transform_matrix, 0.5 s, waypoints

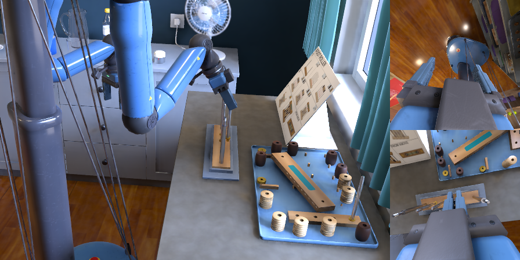R 462 -195 211, 38 -33 -86, -65 -76 0, 9. L 256 233 106, 0 0 -100, 10 -100 0, 94. Base. Camera -476 -1188 832, 55 69 -47, 80 -60 4
right matrix: 0.657 -0.650 0.382 0.462 -0.559 -0.760 -0.332 -0.195 0.506 0.004 -0.863 0.211; gripper: 0.009
left matrix: 0.995 0.100 0.002 0.256 0.100 -0.995 -0.004 0.233 0.001 0.004 -1.000 0.106; gripper: 0.094
base: 0.000 0.000 0.000

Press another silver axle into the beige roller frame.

right matrix: 0.659 -0.649 0.380 0.461 -0.561 -0.761 -0.327 -0.161 0.501 0.002 -0.865 0.203; gripper: 0.000
